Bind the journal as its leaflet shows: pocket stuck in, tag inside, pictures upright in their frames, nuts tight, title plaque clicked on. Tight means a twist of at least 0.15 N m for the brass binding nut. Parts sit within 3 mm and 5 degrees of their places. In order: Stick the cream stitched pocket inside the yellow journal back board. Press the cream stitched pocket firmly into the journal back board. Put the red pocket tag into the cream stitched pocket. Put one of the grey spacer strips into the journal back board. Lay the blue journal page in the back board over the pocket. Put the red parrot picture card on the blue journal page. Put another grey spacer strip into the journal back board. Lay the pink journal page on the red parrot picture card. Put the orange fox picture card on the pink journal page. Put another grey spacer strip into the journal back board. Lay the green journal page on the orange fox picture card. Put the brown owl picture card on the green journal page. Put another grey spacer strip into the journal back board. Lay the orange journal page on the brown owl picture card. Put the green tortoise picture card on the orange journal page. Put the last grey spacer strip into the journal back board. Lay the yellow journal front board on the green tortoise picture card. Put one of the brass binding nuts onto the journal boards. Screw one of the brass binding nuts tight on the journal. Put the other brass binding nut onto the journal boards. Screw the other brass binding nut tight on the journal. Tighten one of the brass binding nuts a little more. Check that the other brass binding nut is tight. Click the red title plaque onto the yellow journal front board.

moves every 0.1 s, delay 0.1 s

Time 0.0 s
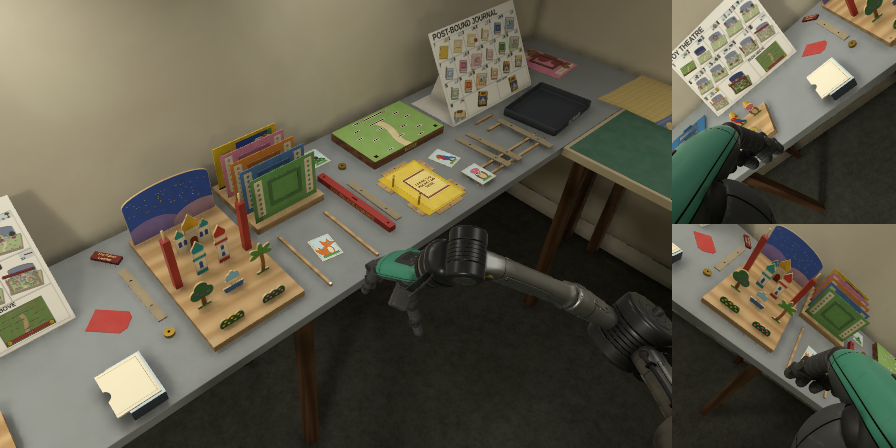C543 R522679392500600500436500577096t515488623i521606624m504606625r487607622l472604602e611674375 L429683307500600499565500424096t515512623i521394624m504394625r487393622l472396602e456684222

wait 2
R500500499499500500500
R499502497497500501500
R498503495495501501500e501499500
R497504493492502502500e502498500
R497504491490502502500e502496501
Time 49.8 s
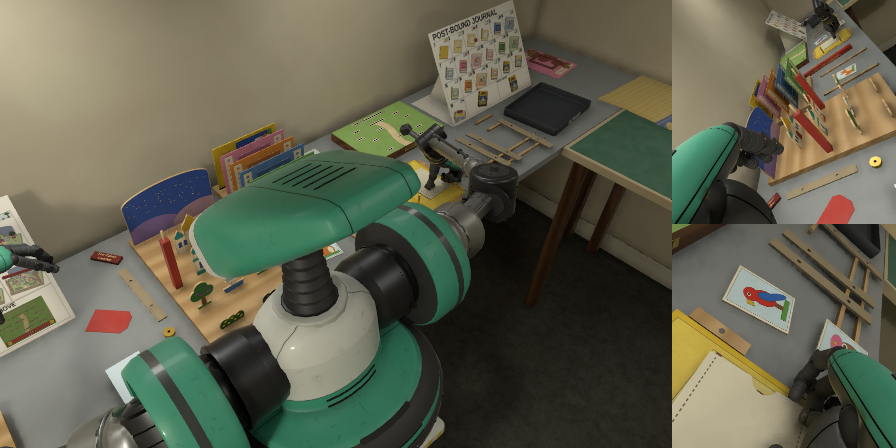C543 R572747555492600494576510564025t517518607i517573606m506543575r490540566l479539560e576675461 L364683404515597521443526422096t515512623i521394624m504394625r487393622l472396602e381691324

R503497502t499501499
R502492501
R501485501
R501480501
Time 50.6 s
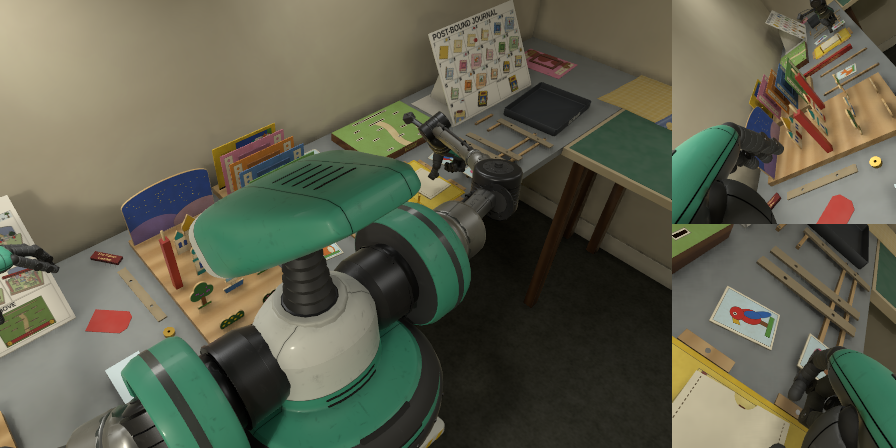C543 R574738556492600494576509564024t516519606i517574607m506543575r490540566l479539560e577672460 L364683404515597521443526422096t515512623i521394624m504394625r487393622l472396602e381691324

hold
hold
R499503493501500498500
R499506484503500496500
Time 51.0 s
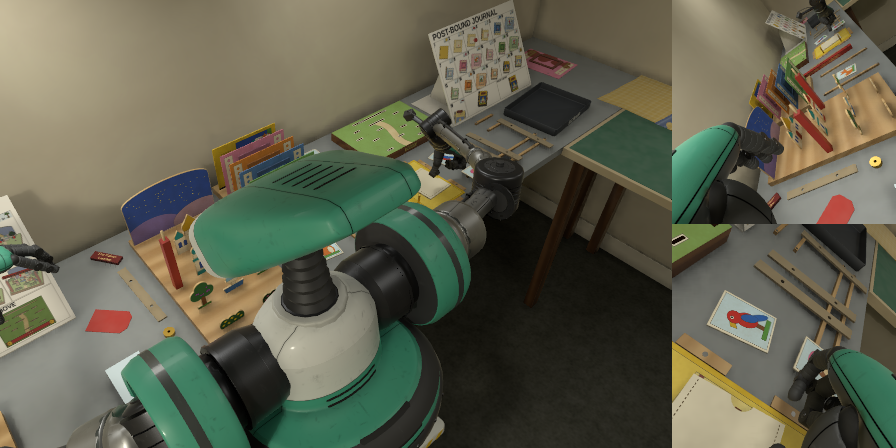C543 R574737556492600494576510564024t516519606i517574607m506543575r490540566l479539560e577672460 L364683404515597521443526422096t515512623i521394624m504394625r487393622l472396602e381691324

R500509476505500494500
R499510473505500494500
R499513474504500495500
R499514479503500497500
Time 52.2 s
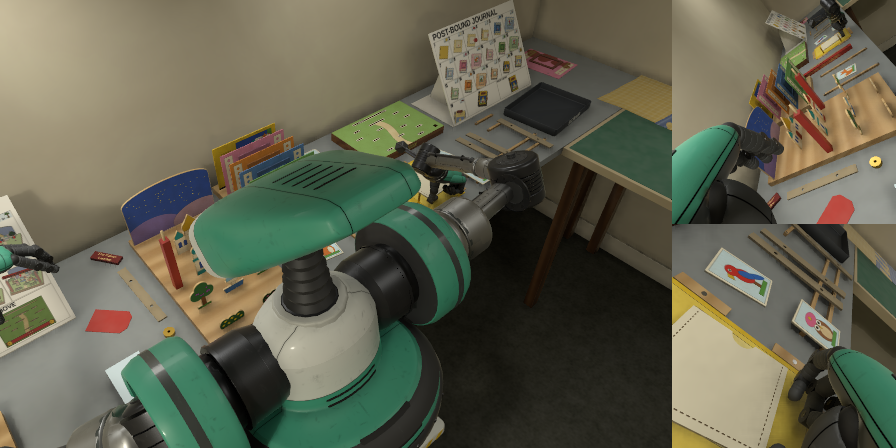C543 R572747543503600503576496564024t516519606i517574607m506543575r490540566l479539560e584664455 L364683404515597521443526422096t515512623i521394624m504394625r487393622l472396602e381691324

hold
R499500501t502500500
hold
Rt503499501
hold
R500500500
R501499498
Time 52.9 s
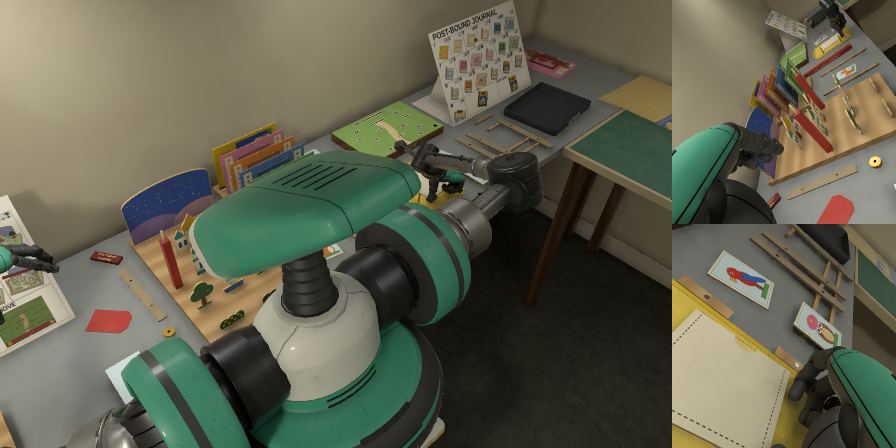C543 R572747544503600503576496564024t516519606i517574607m506543575r490540566l479539560e584665456 L364683404515597521443526422096t515512623i521394624m504394625r487393622l472396602e381691324

R501496497
R502490497
R498486501500499500500t501500500
R490484507499498501500t499500500
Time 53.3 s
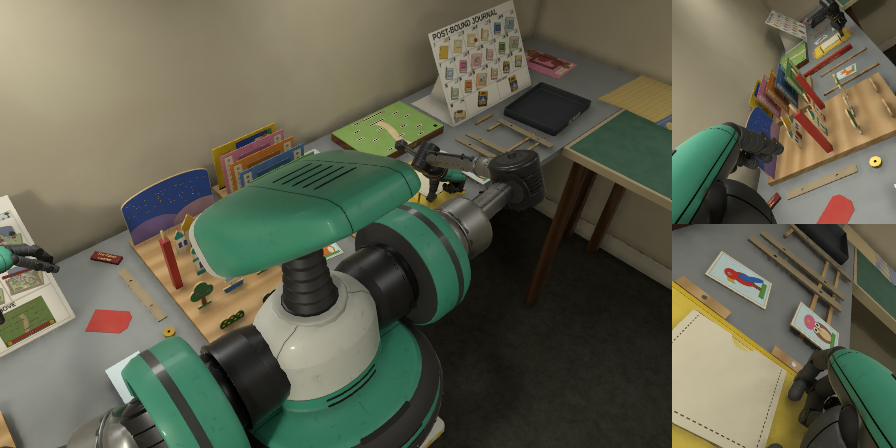C543 R572746543503600503576496564025t518519607i517574607m506543575r490540566l479539560e584662455 L364683404515597521443526422096t515512623i521394624m504394625r487393622l472396602e381691324

R482486514499498502500t498501500
R476490519498497502500
R475494519498497502500
R479495515499497501500
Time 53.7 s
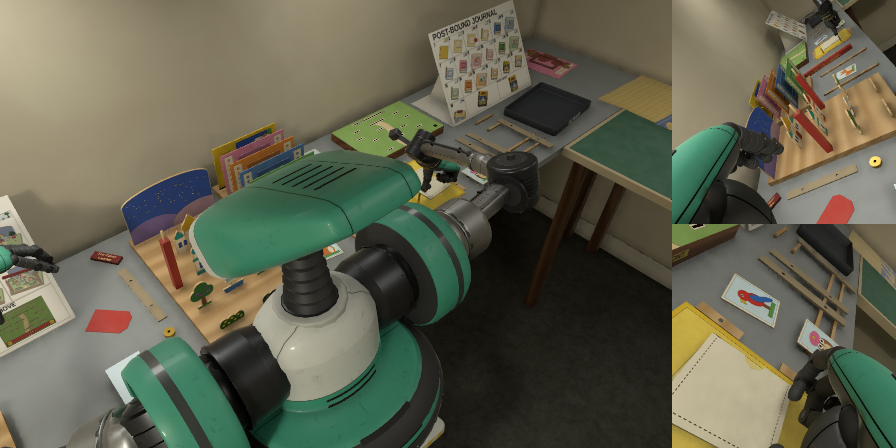C543 R566740548501600501574499567024t517519607i517574607m506543575r490540566l479539560e582666457 L364683404515597521443526422096t515512623i521394624m504394625r487393622l472396602e381691324

R487496510500498501500
hold
R498499501
hold
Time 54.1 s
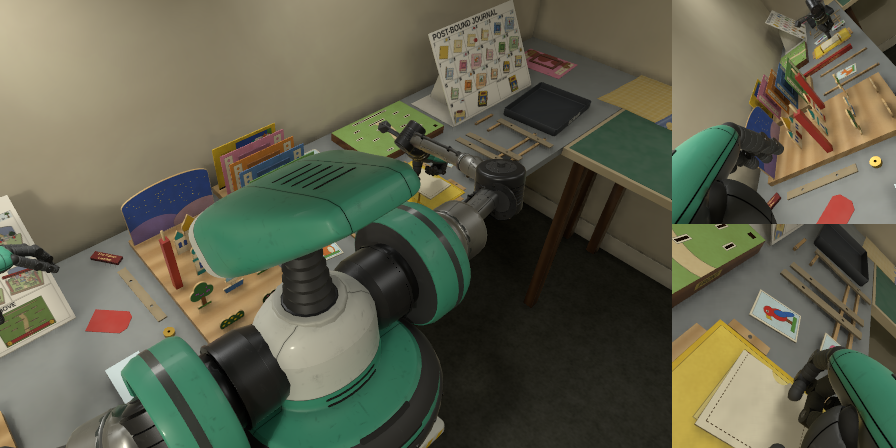C543 R560739552499600500572501569024t516519607i517574607m506543575r490540566l479539560e578672459 L364683404515597521443526422096t515512623i521394624m504394625r487393622l472396602e381691324

hold
Rt504502501i499503502
Rt526515503i499519508m500500515r499499505l500500501
Rt545535496i501543506m498529545r498509535l499501516
Rt546554482i505557491m497582543r494551554l493522540
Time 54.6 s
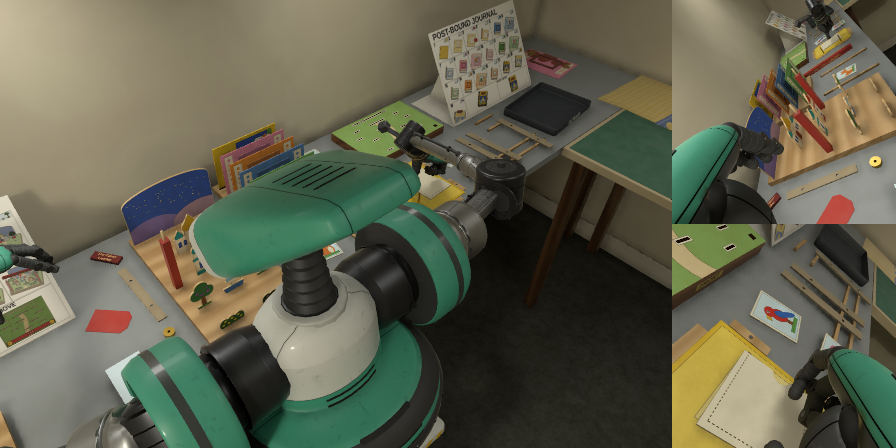C543 R560739552499600500572500569023t524523609i516580611m506543578r490540567l479539560e578672459 L364683404515597521443526422096t515512623i521394624m504394625r487393622l472396602e381691324

Rt523561469i508544485m499601513r493596530l482564536
Rt497551469i509522487m501575485r495588500l481579508
Ri506507494r498549482l487559485
Rt495510493i503496503m500506495r500513490l497523485
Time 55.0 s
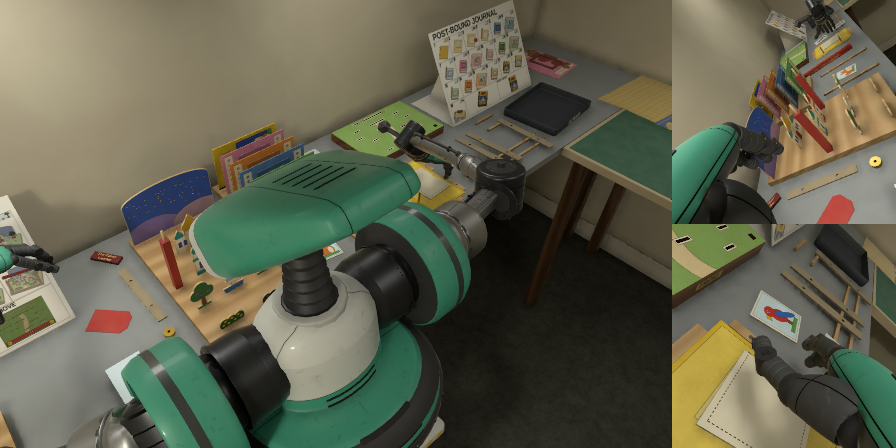C543 R560739552499600500572500569038t572582587i522637603m504633619r484612619l467581605e578672459 L364683404515597521443526422096t515512623i521394624m504394625r487393622l472396602e381691324

Rt498497505i499461518m500480512r500493505l500504496
Rt497484516i496415503m500424514r503446516l503478514
Rt485474523i495413461m501397476r506406490l512435510
Rt476471521i496447446m501422441r506416449l518421477
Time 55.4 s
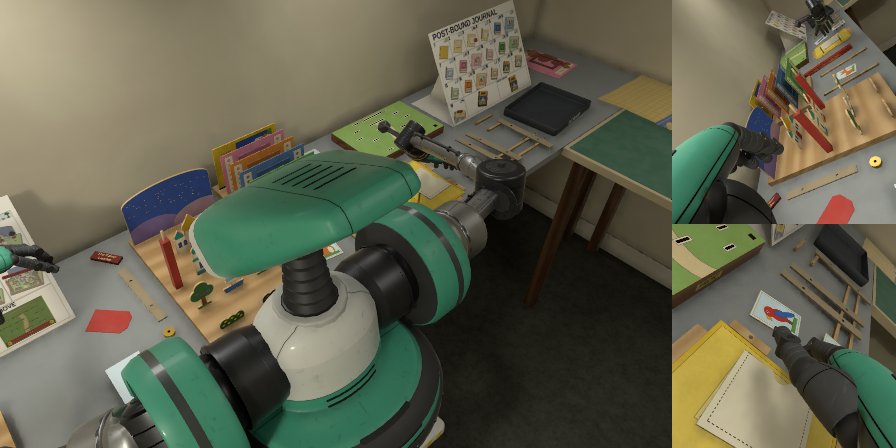C543 R560739552499600500572500569000t560595582i524595618m504617624r484620616l460615592e578671459 L364683404515597521443526422096t515512623i521394624m504394625r487393622l472396602e381691324

Rt479479513r503456443l513445453
Rt487490505r501492467
Rt496498499i500500497m500501494l503499485
Rt499499499m500501498r500501495l501501495
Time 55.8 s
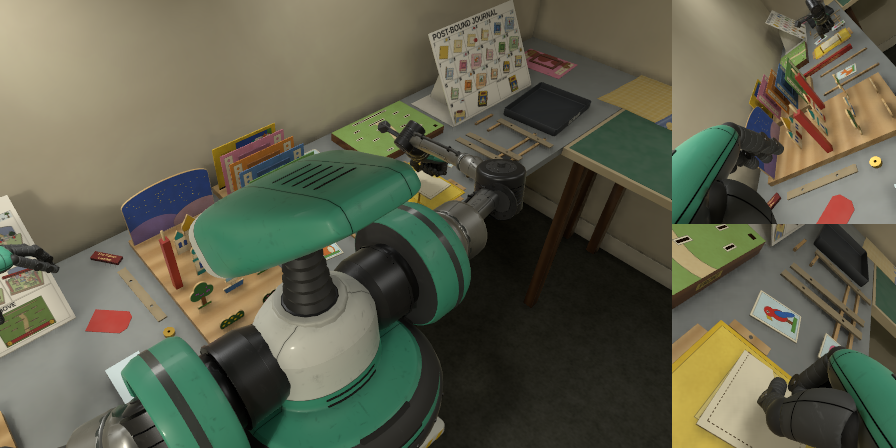C543 R560739552499600500572500569000t536567603i520542565m505539566r490536564l477536560e578671459 L364683404515597521443526422096t515512623i521394624m504394625r487393622l472396602e381691324

R500504500t499499499r500502496
R500510500
R500517499
R501520499
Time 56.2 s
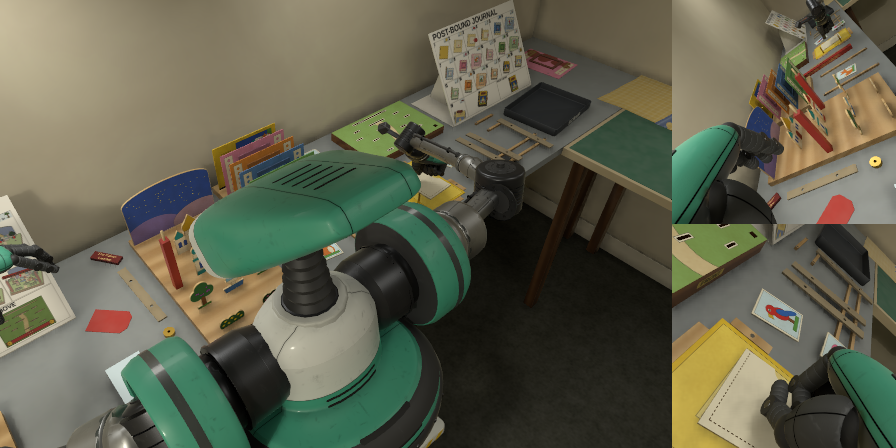C543 R560740553499600500572500569000t535566602i520542564m505540564r490538559l478537555e578672460 L364683404515597521443526422096t515512623i521394624m504394625r487393622l472396602e381691324

R500520500e495506503
R500516500
R500511500
R500508499
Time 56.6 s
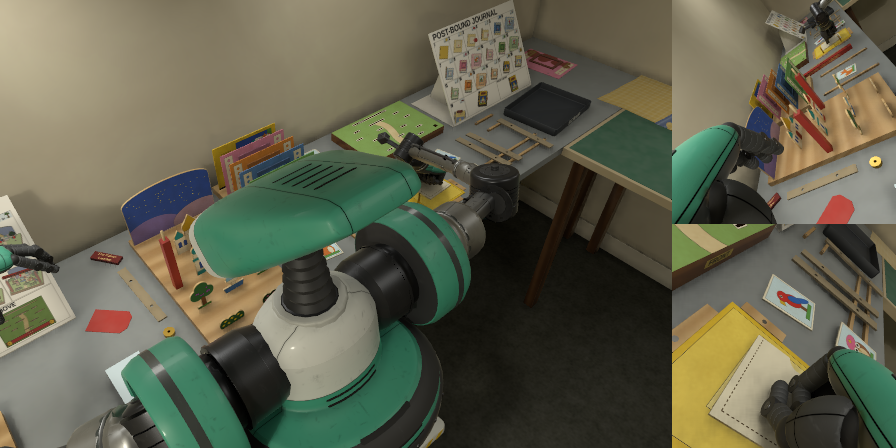C543 R560748553499600500572500569000t535566602i520542564m505540564r490538559l478537555e576675460 L364683404515597521443526422096t515512623i521394624m504394625r487393622l472396602e381691324

R501508499
R501507500t500498503
hold
Rt499497504
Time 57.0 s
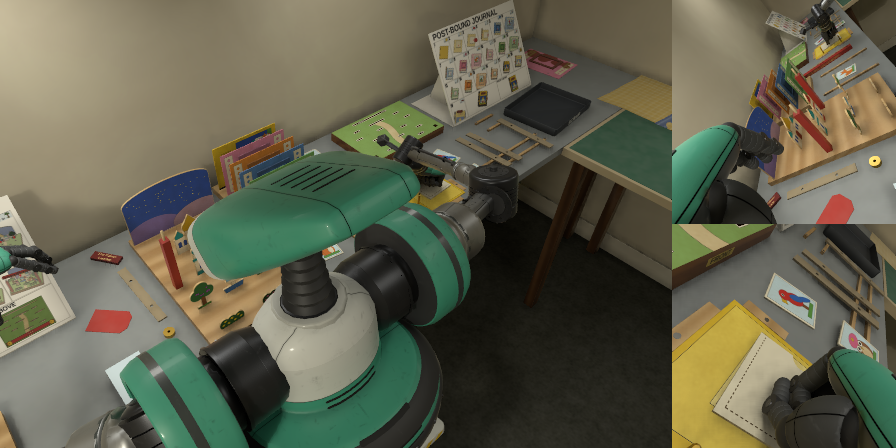C543 R560749552499600501572499569000t535567599i520542564m505540564r490538559l478537555e576675460 L364683403515597521443526422096t515512623i521394624m504394625r487393622l472396602e381691324

Rt499497505
hold
Rt499496506
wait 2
R501508500t499495506
R501510500t499495507
R501512499
R501513499
Rt500494508
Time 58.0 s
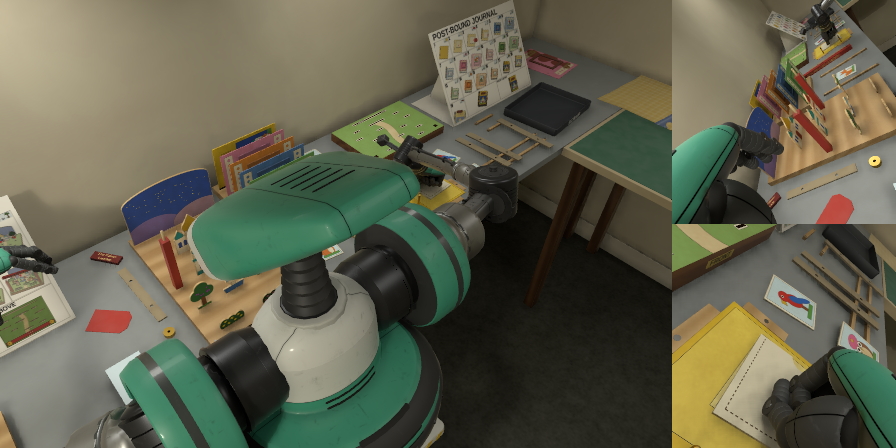C543 R559749553499600502572499569000t534567600i520542564m505540564r490538559l478537555e576675460 L364683403515597521443526422096t515512623i521394624m504394625r487393622l472396602e381691324

hold
Rt500493509
Rt500492509
Rt499492510
Rt499491510
hold
Rt500491511
Rt500490511
R501512499
R501509499t499490511
R501505499t499489511
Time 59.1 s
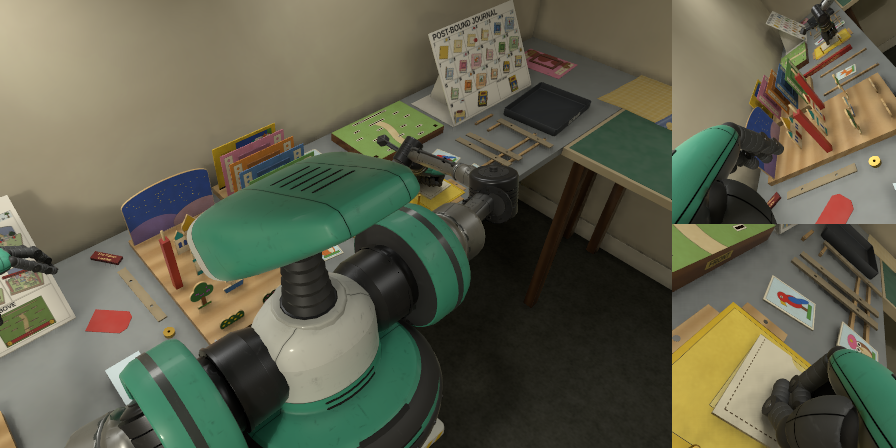C543 R560748553500600503572498569000t534567600i520542564m505540564r490538559l478537555e576675460 L364683403515597521443526422096t515512623i521394624m504394625r487393622l472396602e381691324

R501501499t499489511
R500492499
R500480499
R500471499t499492507
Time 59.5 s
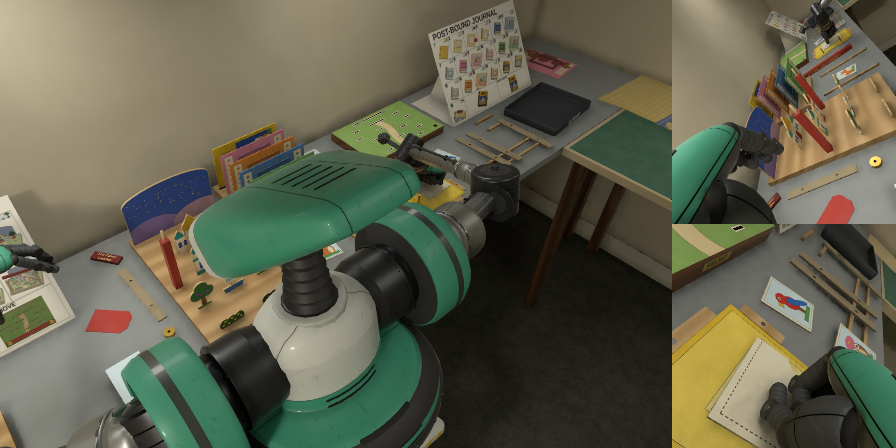C543 R560747553500600501572500569000t534562606i520542564m505540564r490538559l478537555e577674460 L364683404515597521443526422096t515512623i521394624m504394625r487393622l472396602e381691324

R500468499t501503496
R500476499t501508491
R500488500t501509491
hold
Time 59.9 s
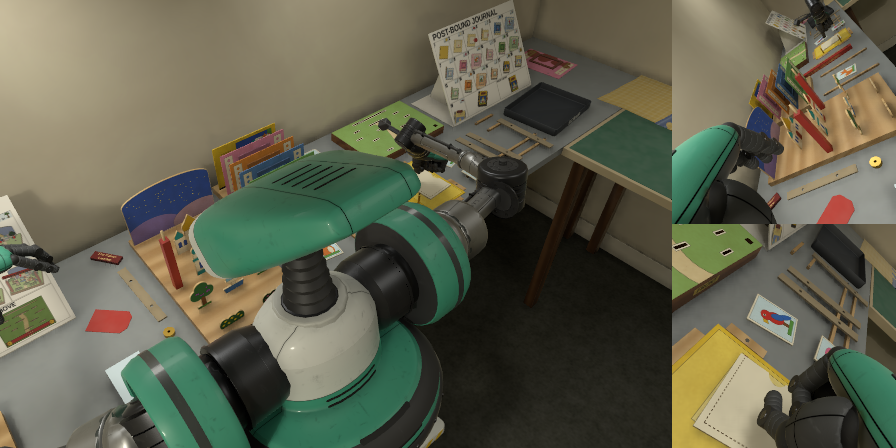C543 R560736552499600501572500569000t534560607i520542564m505540564r490538559l478537555e579670459 L364682403515597521443526422096t515512623i521394624m504394625r487393622l472396602e381691324

Rt500503498
hold
hold
Rt499495505i500495512m500499504
Rt499475517i500500539m500499522r500500501
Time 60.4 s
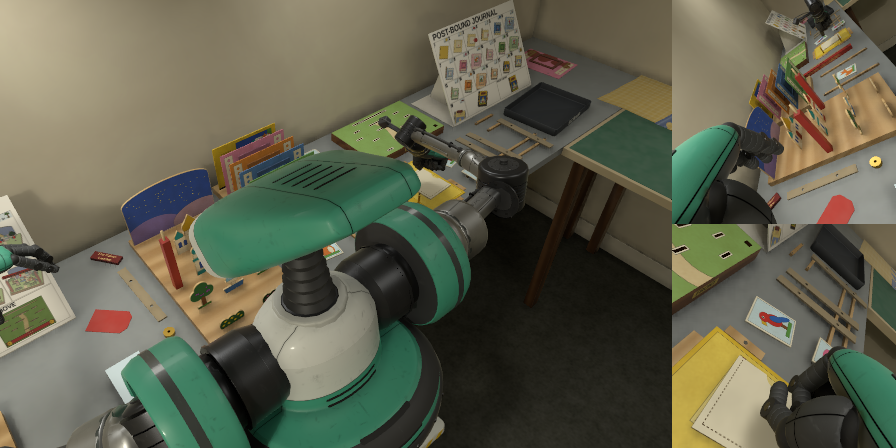C543 R560735552499600500572500569000t535565603i520542564m505540564r490538559l478537555e579670459 L364682404515597521443526422096t515512623i521394624m504394625r487393622l472396602e381691324

Rt494450523i502530559m500526553r500500502l500500501
Rt485440515i504567546m501559554r500501505l501501503
Rt486448503i503558521m501558535
Rt487469496i501533500m501538508l501500502
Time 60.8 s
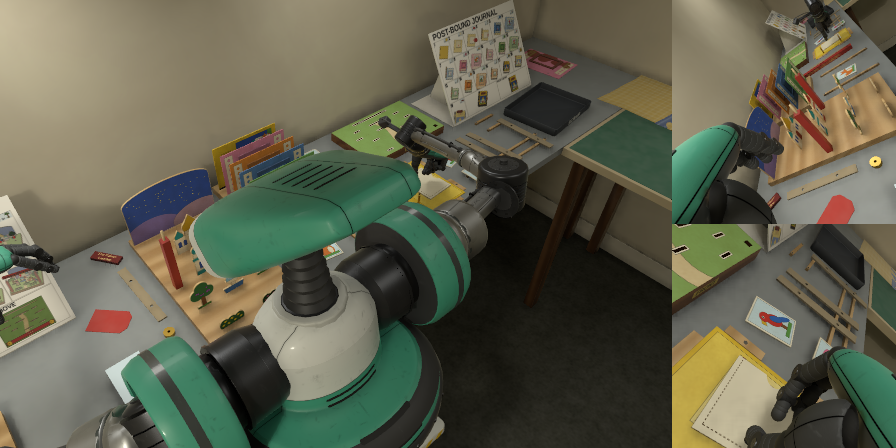C543 R560735552499600500572500569032t529519627i522569625m505563617r490538561l478538556e579670459 L364683404515597521443526422096t515512623i521394624m504394625r487393622l472396602e381691324

Rt492486497i500511498m501518500l500500501
Ri500506498r500501501l500501501
hold
Rr500501501l500501501
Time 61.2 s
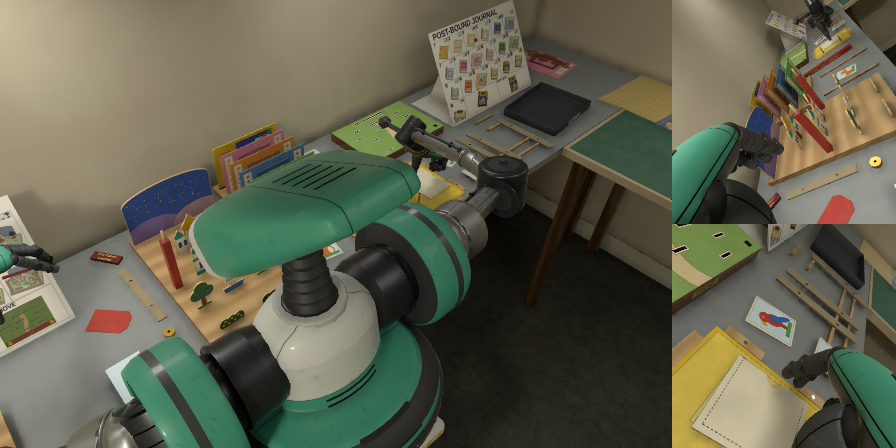C543 R560735552499600500572500569096t515488623i524605624m507605626r490539564l478538558e579670459 L364683404515597521443526422096t515512623i521394624m504394625r487393622l472396602e381691324

Rr500501501
R501499500500498499500
R502497502500495498500r500500501
R505494504500490496500
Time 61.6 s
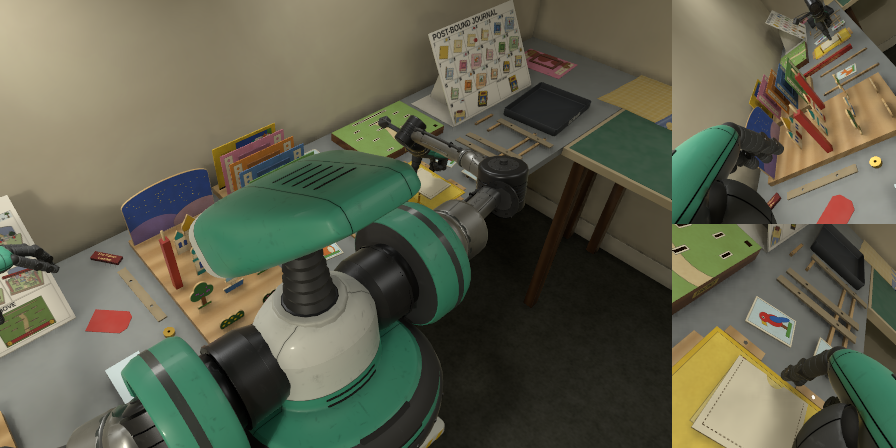C543 R560735552500600500572500570096t515488623i523601626m507606625r490540566l478539559e579670459 L364683404515597521443526422096t515512623i521394624m504394625r487393622l472396602e381691324

R508490506500484494500
R511487508499478492500
R513487509499475490500
R514489510499473490500
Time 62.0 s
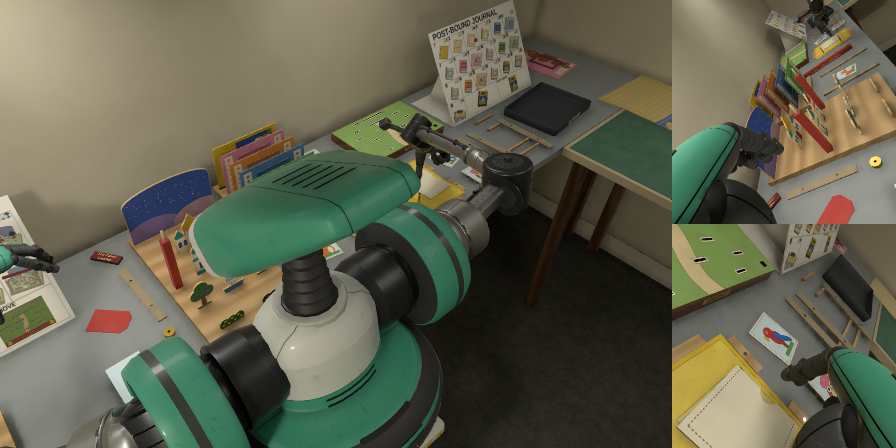C543 R563731555508600500556495583096t515488623i523601626m507606625r490540566l478539559e581667458 L364683404515597521443526422096t515512623i521394624m504394625r487393622l472396602e381691324

R515491511500472490500
R517495512500472490500
R518499512500473490500
R517503512500473490500
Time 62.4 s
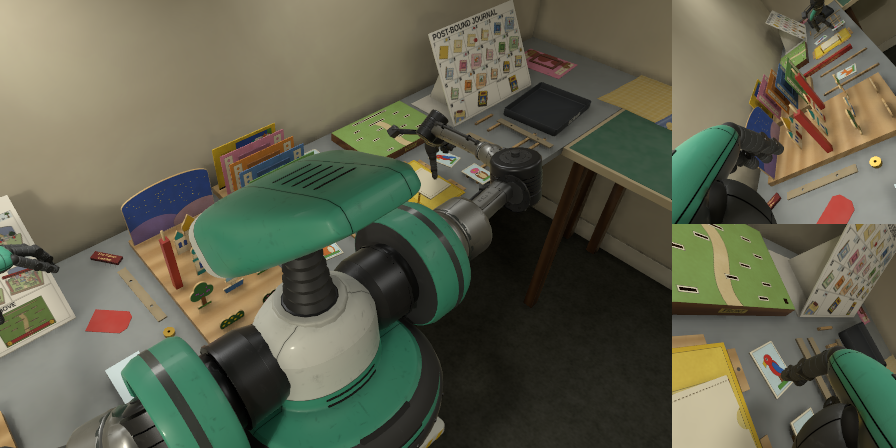C543 R570728559522597505519491598096t515488623i523601626m507606625r490540566l478539559e584662455 L364683404515597521443526422096t515512623i521394624m504394625r487393622l472396602e381691324

R516508510499472490500
R514513509499472490500
R513516508500472490500
R511519506500472490500
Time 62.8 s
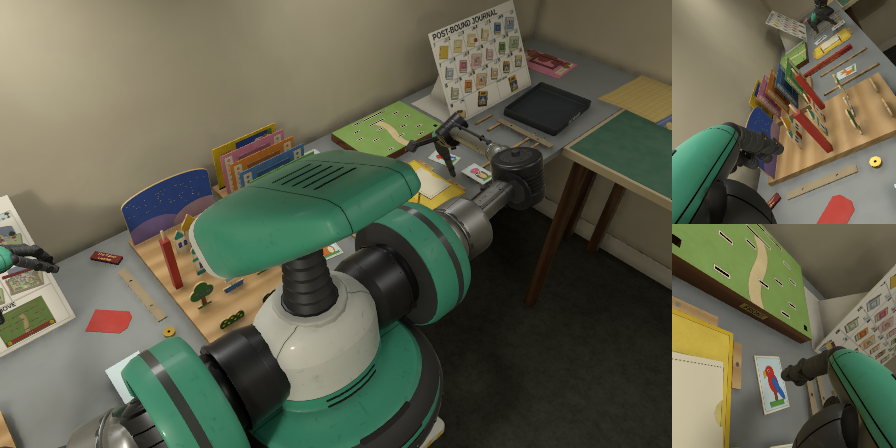C543 R577730564532594514479492598096t515488623i523601626m507606625r490540566l478539559e584662455 L364683404515597521443526422096t515512623i521394624m504394625r487393622l472396602e381691324

R511519505500474490500
R509516505500478491500
R506512504500483494500
R504506503500490496500
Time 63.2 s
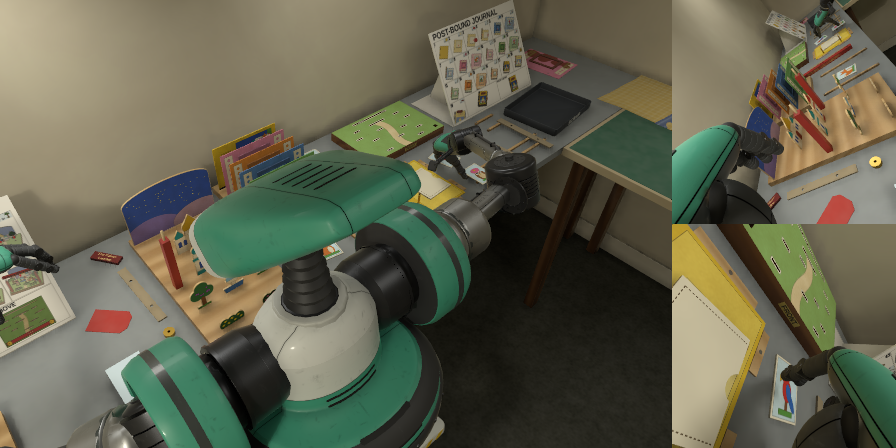C543 R581738567537589526446497584096t515488623i523601626m507606625r490540566l478539559e583666456 L364683404515597521443526422096t515512623i521394624m504394625r487393622l472396602e381691324

R502503501500495498500
hold
hold
hold
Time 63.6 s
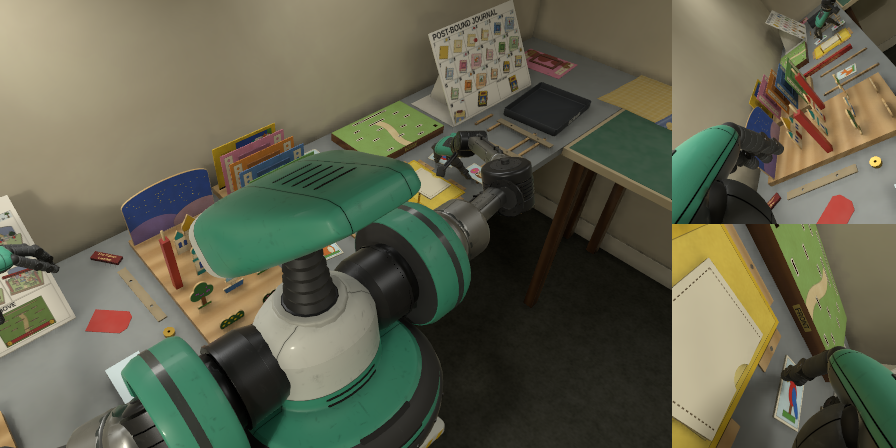C543 R582739568538588530438500579096t515488623i523601626m507606625r490540566l478539559e581668457 L364683404515597521443526422096t515512623i521394624m504394625r487393622l472396602e381691324

R500502501
R501505502
R501507503
R502506504
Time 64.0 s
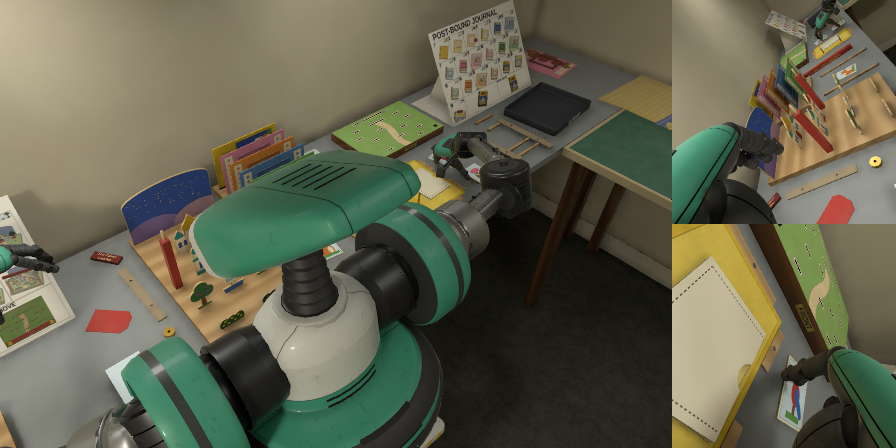C543 R582741569538588530438500579096t515488623i523601626m507606625r490540566l478539559e581670458 L364683404515597521443526422096t515512623i521394624m504394625r487393622l472396602e381691324

R503504505
R505501506
R506500506
R507500505
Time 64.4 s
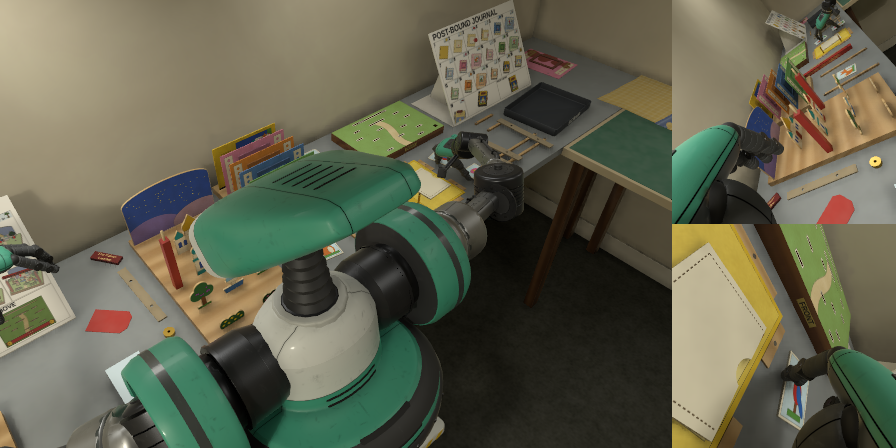C543 R584742571538588530438500579096t515488623i523601626m507606625r490540566l478539559e578673459 L364683404515597521443526422096t515512623i521394624m504394625r487393622l472396602e381691324

R506499506
R506500505
R506500505
R505500504
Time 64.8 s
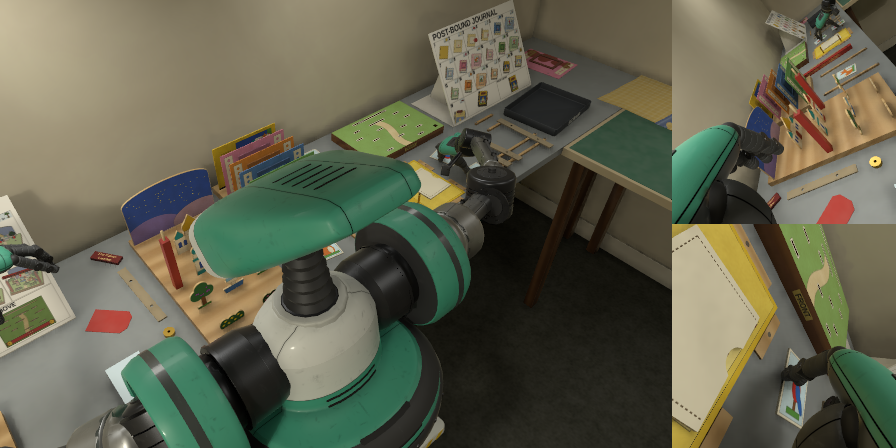C543 R586742573538588530438500579096t515488623i523601626m507606625r490540566l478539559e575677461 L364683404515597521443526422096t515512623i521394624m504394625r487393622l472396602e381691324

R501497501i501505498
R498494498
R497483496i500504499
R496473495i500504499
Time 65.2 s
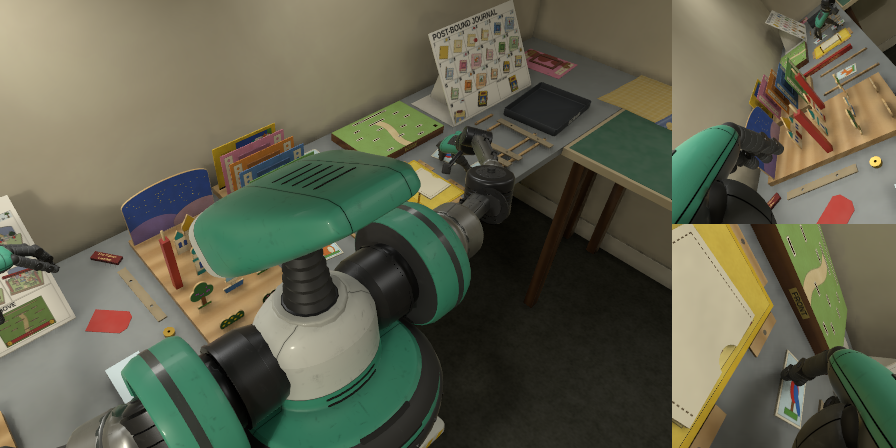C543 R587741573538588530438500579096t515488623i524602625m507606625r490540566l478539559e574677461 L364683404515597521443526422096t515512623i521394624m504394625r487393622l472396602e381691324

R496469496
R497474497
R498484499
hold
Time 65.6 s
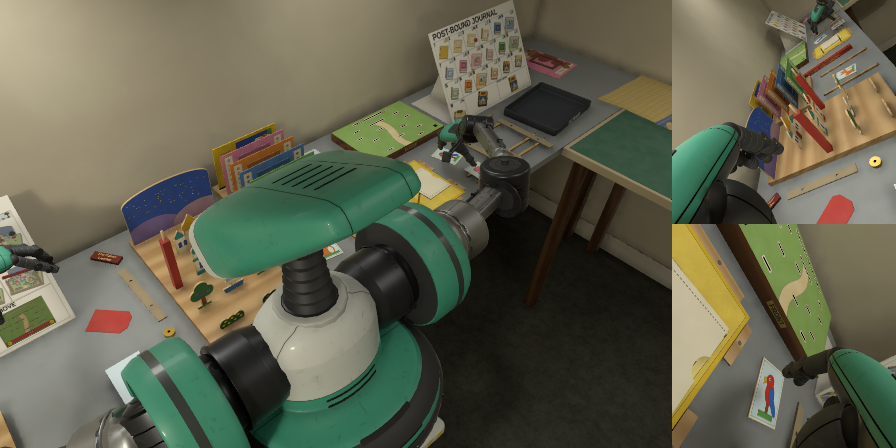C543 R585730572538587530438500579096t515488623i524605625m507606625r490540566l478539559e580669458 L364683404515597521443526422096t515512623i521394624m504394625r487393622l472396602e381691324

hold
hold
Lm500501500
Li498500500m500515500r500508501l500501501
Li496500500m500547485r500538496l502520507
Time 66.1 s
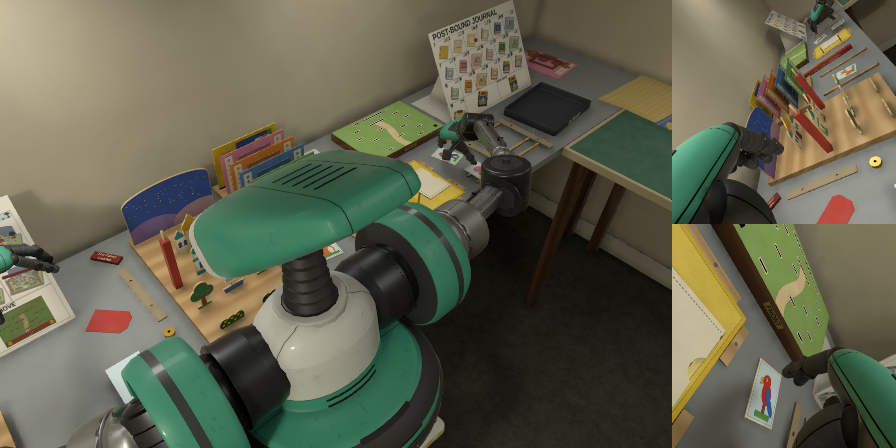C543 R585729572538588530438500579096t515488623i524605625m507606625r490540566l478539559e580668458 L364683404515597521443526422096t515512623i521394624m504395625r487393622l472396602e381691324

Li495500500m501555465r502563471l505552498
Lm502541453r502553450l507562471
Li498500500m502517465r502525452l505540452
Lr501504474l502513464
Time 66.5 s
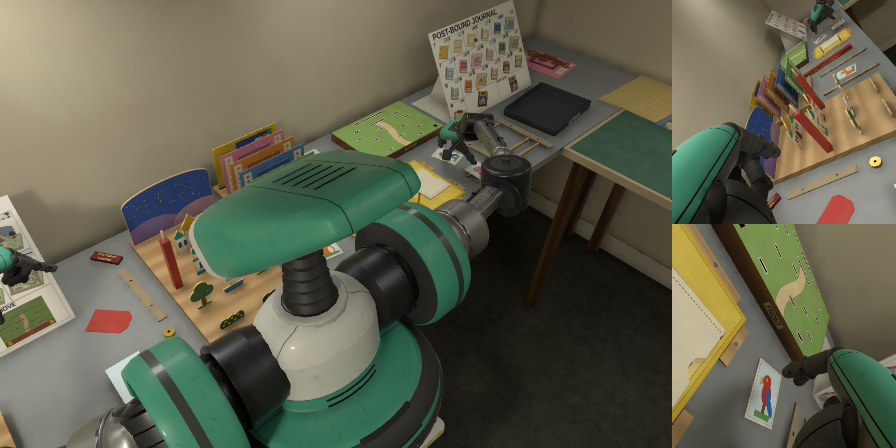C543 R585729572538588530438500579096t515488623i524605625m507606625r490540566l478539559e580668458 L364683404515597521443526422072t515512623i516396624m505454584r489459583l478458588e381691324

Ll500500483
Lr500500498
R499499499500499500500 L500501501t500495501i500505501m500500499r500500498l500499497
R497498498 L501503502500499500500t500489501i500511501
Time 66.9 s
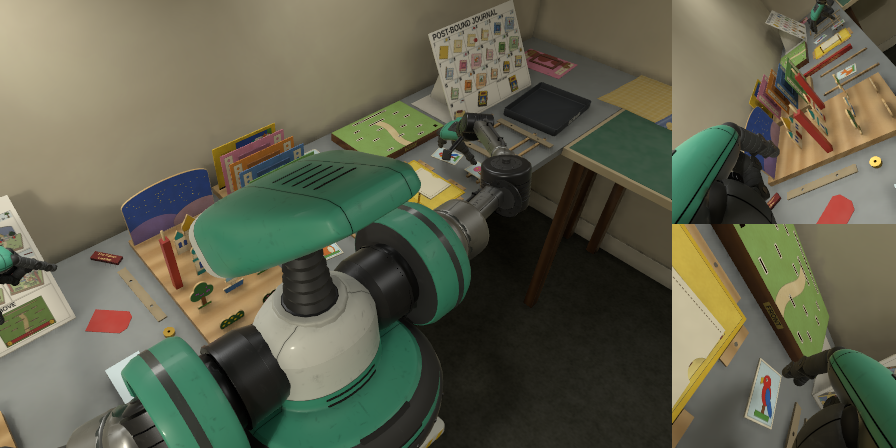C543 R585729572538588530438500579096t515488623i524605625m507606625r490540566l478539559e580668458 L364683404515597521443526422071t515512623i515395624m506457575r490460567l478462561e381691324

R492495494499497501500 L503509506499497500500t500488501i500512501
R483492487498493502500 L506518511497494501500t500489499i500513495
R472487479496489503500 L510529518496491501500t500490493i500510493l501500500
R463483473495486504500 L513538525495488502500t500494494i500506492
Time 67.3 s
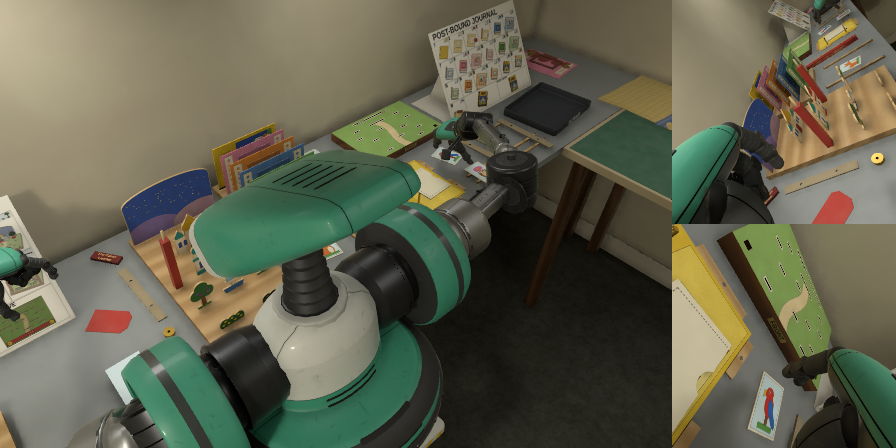C543 R580727568534589531433500574096t515488623i524605625m507606625r490540566l478539559e583665456 L365688407513597519448523418048t515497624i515412623m506457574r490460566l478461560e381693323

R457480469494484505500e512475486 L514544529494486502500t500496494i500502495
R454479467494483505500e511480486 L515547531493485503500t500498498i499500500
R453478467493482506500 L516548531494485503500t500494498i500504500m500500499r500500499l500500499
R453478467493482506500 L516548532494485503500t499499497i500500499m500499500r500500501l500500499
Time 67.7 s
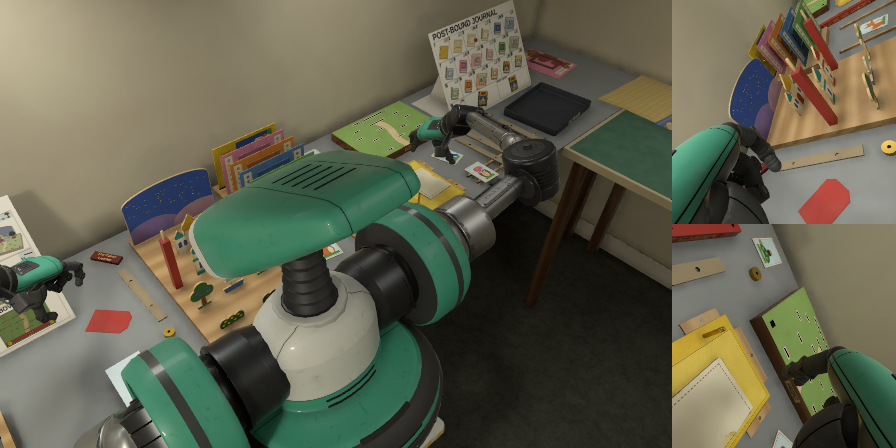C543 R562719556522592531418501558096t515488623i524605625m507606625r490540566l478539559e588654451 L371706418507599512464514408040t515491617i515416617m506457574r490460566l479461560e385699323

R453478467493482506500 L515548531494485503500m500500501r500500501l500501500
R453478468493482505500 L515547531494485503500m500500501l500500501
R452478468493482505500 L514542528495487502500t500501500
R452478468493482506500 L512535524496489502500
